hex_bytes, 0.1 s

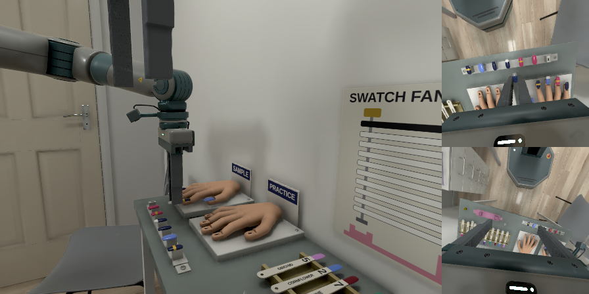R -95 -35 304, 0 100 0, -55 0 84, 128. L -107 219 581, 0 100 0, -42 0 91, 13. Camera 288, 0 17 99, 100 0 0

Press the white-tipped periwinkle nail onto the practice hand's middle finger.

8008008008008008000007A3708806800800800EF9
